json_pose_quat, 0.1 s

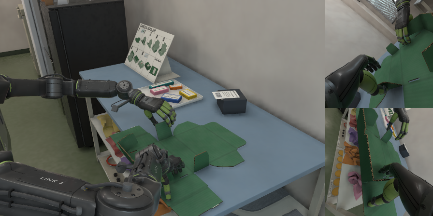R 516 -137 776, 24 -13 -96, 58 82 3, 96, tips 17 -9 122, 19 97 126, 4 106 125, -13 107 122, -28 104 102. L 629 113 833, 41 -39 -82, -26 82 -52, 58, tips 18 -7 124, 21 -80 125, 4 -80 125, -12 -81 121, -28 -83 110. Base. Camera 191 -745 1437, 39 78 -48, 88 -47 -3
{"right": {"position": [0.516, -0.137, 0.776], "rotation": [0.135, 0.302, 0.943, -0.026], "gripper": 0.096, "thumb": [0.017, -0.009, 0.122], "index": [0.019, 0.097, 0.126], "middle": [0.004, 0.106, 0.125], "ring": [-0.013, 0.107, 0.122], "little": [-0.028, 0.104, 0.102]}, "left": {"position": [0.629, 0.113, 0.833], "rotation": [0.173, -0.183, 0.937, -0.243], "gripper": 0.058, "thumb": [0.018, -0.007, 0.124], "index": [0.021, -0.080, 0.125], "middle": [0.004, -0.080, 0.125], "ring": [-0.012, -0.081, 0.121], "little": [-0.028, -0.083, 0.110]}, "base": [0.000, 0.000, 0.000]}

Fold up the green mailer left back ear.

{"right": {"position": [0.515, -0.143, 0.760], "rotation": [0.111, 0.305, 0.944, -0.049], "gripper": 0.094, "thumb": [0.018, -0.008, 0.123], "index": [0.022, 0.094, 0.127], "ring": [-0.013, 0.107, 0.121], "little": [-0.028, 0.105, 0.102]}, "left": {"position": [0.634, 0.075, 0.832], "rotation": [0.159, -0.182, 0.951, -0.193], "gripper": 0.052, "thumb": [0.018, -0.014, 0.124]}}
